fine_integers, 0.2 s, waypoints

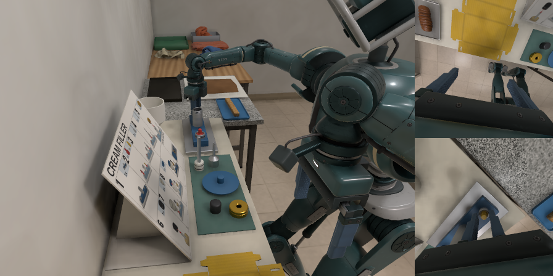R 445 -435 67, 0 -1 -100, -56 -83 1, 25. L 321 350 237, 0 -1 -100, 0 -100 1, 110. Base. Camera 531 646 567, -11 -86 -50, -99 12 0
44469,-43452,6692,29934,-9228,67,2460,32054,34960,23666,31363,28,51,11000,0,0,0

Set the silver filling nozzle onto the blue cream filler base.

44471,-43457,7150,29936,-9235,37,2460,32052,34946,23639,31363,26,51,11000,10,11,3
